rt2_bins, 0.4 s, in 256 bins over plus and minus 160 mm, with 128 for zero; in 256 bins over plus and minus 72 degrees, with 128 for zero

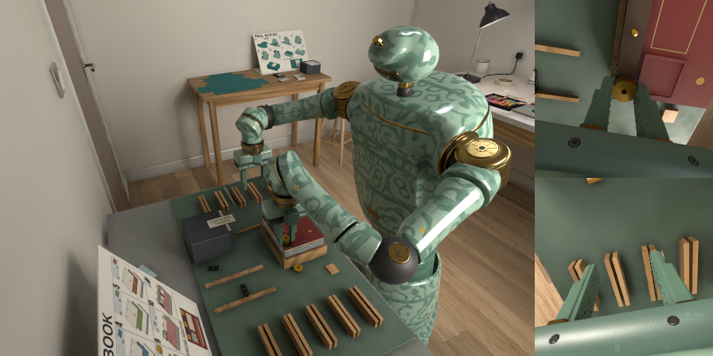R 487 -202 110, 1 0 -100, 100 0 1, 55. L 504 55 98, 0 0 -100, -100 7 0, 23. Base. Camera 799 627 699, -33 -77 -54, -91 41 -2

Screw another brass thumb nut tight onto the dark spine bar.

0 128 128 128 128 128 128 127 127 127 129 128 128 173 175 128 128 128
